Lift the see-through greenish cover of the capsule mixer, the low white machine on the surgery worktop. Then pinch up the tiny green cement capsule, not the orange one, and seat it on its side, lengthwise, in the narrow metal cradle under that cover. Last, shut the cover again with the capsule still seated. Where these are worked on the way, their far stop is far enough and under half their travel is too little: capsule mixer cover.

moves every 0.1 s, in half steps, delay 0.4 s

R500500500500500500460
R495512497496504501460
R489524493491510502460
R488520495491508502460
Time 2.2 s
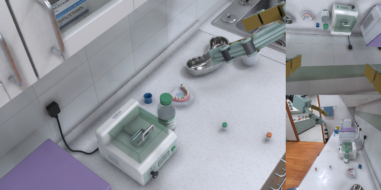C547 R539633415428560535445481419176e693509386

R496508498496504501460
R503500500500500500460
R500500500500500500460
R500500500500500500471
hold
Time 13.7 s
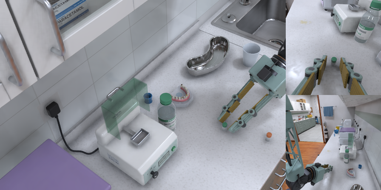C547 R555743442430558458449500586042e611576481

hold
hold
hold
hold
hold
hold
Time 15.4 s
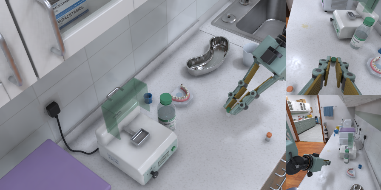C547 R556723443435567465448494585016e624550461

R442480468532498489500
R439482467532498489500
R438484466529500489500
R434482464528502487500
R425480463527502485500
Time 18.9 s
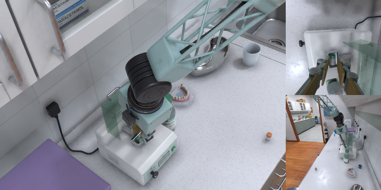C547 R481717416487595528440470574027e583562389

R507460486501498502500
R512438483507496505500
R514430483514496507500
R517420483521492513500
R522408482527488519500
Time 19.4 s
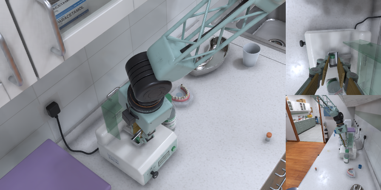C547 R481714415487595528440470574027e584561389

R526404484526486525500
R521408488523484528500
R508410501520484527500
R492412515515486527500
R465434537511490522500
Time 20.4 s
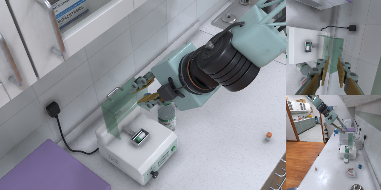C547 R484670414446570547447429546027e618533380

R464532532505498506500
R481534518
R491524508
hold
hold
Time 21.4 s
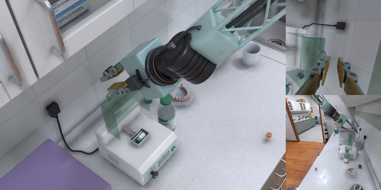C547 R465676430441564549451423542026e602544388

R551534458504502502500
R548544458504502505500
R545550463503500503500
R538560468
R534564475
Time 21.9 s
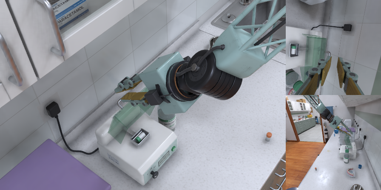C547 R476680421440562550452422541026e606541383

R523564481499502496500
R517558486498502494500
R509548492495502494500
R505538496495500494500
R503526500496500495500
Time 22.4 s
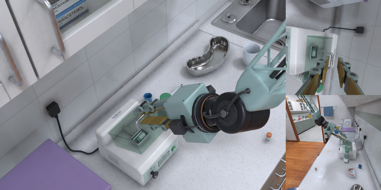C547 R487695411439560551454420539027e603544376

R501522502
hold
R502502499
hold
hold
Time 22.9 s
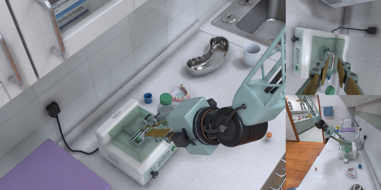C547 R489705410441564550452423542027e597549374

R509490492
R518476485500500500540
R526460478500500500540
R528452477499500498540
R528438474500500497540
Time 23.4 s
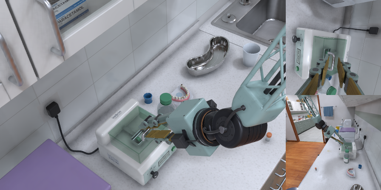C547 R489706410442564550451423542027e596549374

R528430474502500499540
R526434478500502500540
R524442482499502498540
R515458487500500497540
R508472491502500499540
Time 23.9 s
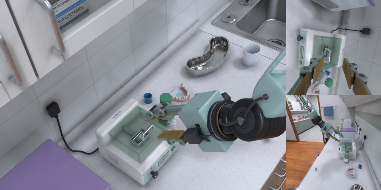C547 R496693403441564549451423541067e608541372

R503488495500502500540
R502496499500502500540
R498500501500500500530
hold
hold
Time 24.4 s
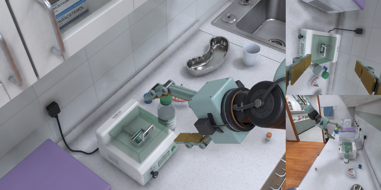C547 R501680399441564549451423542139e621532371

hold
hold
hold
hold
hold
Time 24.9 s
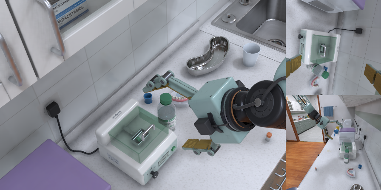C547 R501680399442564550451423542176e621532371

hold
hold
hold
hold
hold
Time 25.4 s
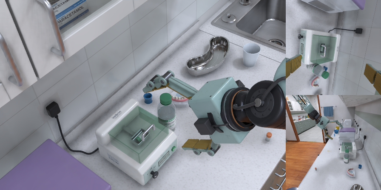C547 R501680399442564550451423542176e621532371

done
